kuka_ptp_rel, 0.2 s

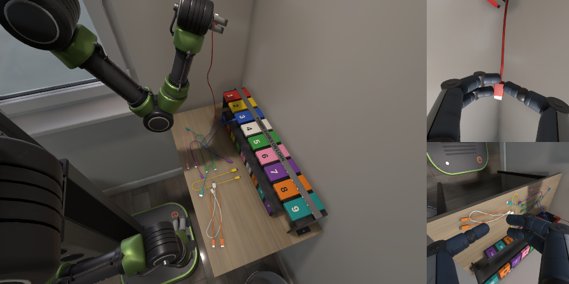R joints -3 -46 136 -8 -79 -78, 231 -157 172, 24 53 -81, -1 84 55, 25, tips 0 -21 130, 12 21 131, -12 21 131. L joints -8 20 141 -80 -111 -91, 504 345 579, 70 50 -51, -58 82 1, 8, tips 0 16 128, 12 -4 131, -12 -12 131. Torso joints 779. Base. Camera 258 -328 910, 20 54 -82, 94 -33 1

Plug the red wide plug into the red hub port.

R: PTP_REL {A1 -0.03, A2 -0.05, A3 0.02, A4 -0.01, A5 0.04, A6 0.03}
R: GRIP(24.7)
L: PTP_REL {A1 3.24, A2 -0.84, A3 -0.06, A4 -0.16, A5 -0.07, A6 0.08}
L: GRIP(0.0)
